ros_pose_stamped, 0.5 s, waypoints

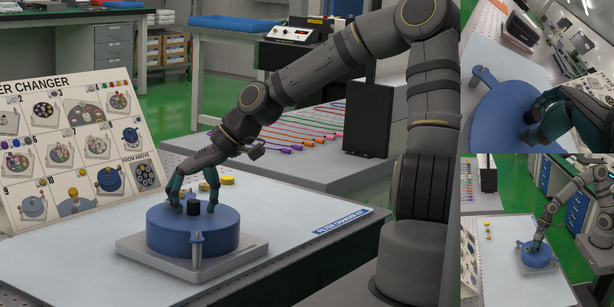R 478 29 99, 4 -1 -100, 73 68 2, 41, tips 12 10 105, 20 63 105, 5 63 105. Base. Camera -357 995 537, 60 -76 -26, -78 -63 4
pose: {position: {x: 0.4785, y: 0.0294, z: 0.0987}, orientation: {x: 0.400, y: 0.916, z: 0.003, w: 0.022}}
gripper: {position: 0.0408}
thumb: {thumb_x: 0.0123, thumb_y: 0.0098, thumb_z: 0.1045}
index: {index_x: 0.0202, index_y: 0.0635, index_z: 0.1055}
middle: {middle_x: 0.0048, middle_y: 0.0631, middle_z: 0.1047}
base: {forward: 0.0000, left: 0.0000, turn_left: 0.000}

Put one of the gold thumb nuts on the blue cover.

pose: {position: {x: 0.4839, y: 0.0256, z: 0.1290}, orientation: {x: 0.409, y: 0.912, z: 0.004, w: 0.019}}
gripper: {position: 0.0362}
thumb: {thumb_x: 0.0123, thumb_y: 0.0150, thumb_z: 0.1050}
index: {index_x: 0.0201, index_y: 0.0636, index_z: 0.1054}
middle: {middle_x: 0.0053, middle_y: 0.0636, middle_z: 0.1052}
base: {forward: 0.0000, left: 0.0001, turn_left: 0.000}
